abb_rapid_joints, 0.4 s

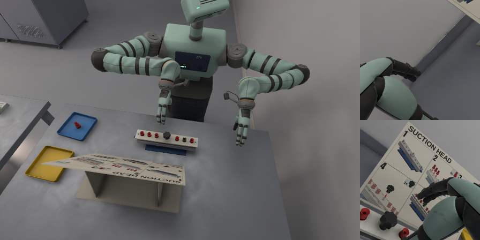R joints 102 56 -69 129 88 -119 148, 511 -80 1033, 34 10 -94, 93 -22 31, 78, tips 13 -7 104, 20 82 105, 6 85 105. L joints 83 82 -56 128 70 -83 99, 558 224 1031, 37 -1 -93, -93 0 -37, 81, tips 13 10 103, 20 -89 104, 5 -89 105. Torso joints 180. Base. Camera 936 2 1611, -58 -3 -81, -12 99 6
T_ROB_R: MoveAbsJ [102.2,56.4,-69.2,129.0,87.8,-119.4,147.9], vmax, fine, tool0;
T_ROB_R: g_MoveTo 77.8;
T_ROB_R: Set_thumb [12.9,-7.0,104.2];
T_ROB_R: Set_index [19.8,81.5,105.4];
T_ROB_R: Set_middle [5.6,85.2,105.2];
T_ROB_L: MoveAbsJ [82.7,82.2,-56.5,127.5,69.5,-83.2,98.9], vmax, fine, tool0;
T_ROB_L: g_MoveTo 80.6;
T_ROB_L: Set_thumb [12.7,10.4,103.3];
T_ROB_L: Set_index [19.9,-88.9,104.3];
T_ROB_L: Set_middle [5.4,-89.4,105.3];
Set_torso [180.3];
Set_base [0.0,0.0,0.0];

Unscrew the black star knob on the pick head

T_ROB_R: MoveAbsJ [113.5,45.6,-80.9,109.7,112.1,-129.1,168.6], vmax, fine, tool0;
T_ROB_R: g_MoveTo 59.9;
T_ROB_R: Set_thumb [13.0,3.0,105.9];
T_ROB_R: Set_index [19.8,77.5,105.9];
T_ROB_R: Set_middle [5.6,80.7,105.7];
T_ROB_L: Set_thumb [12.7,10.2,103.3];
T_ROB_L: Set_index [19.4,-89.0,104.3];
T_ROB_L: Set_middle [4.9,-89.5,105.3];
Set_base [0.0,0.2,0.0];
